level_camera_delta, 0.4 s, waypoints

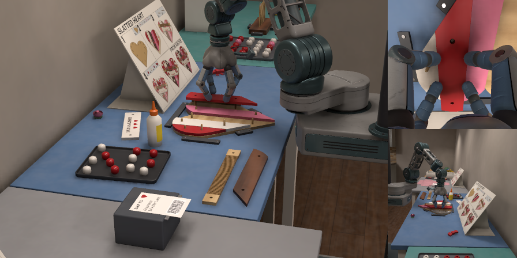R 71 726 1866, 0 100 -1, -87 0 -49, 56, tips 0 -38 156, 38 0 156, 0 38 156, -38 0 156. Base. Camera 783, -1 41 91, 100 1 0

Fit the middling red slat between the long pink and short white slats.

R500511500500500500485t500524490i463500482m500462481r538500482 B500500500
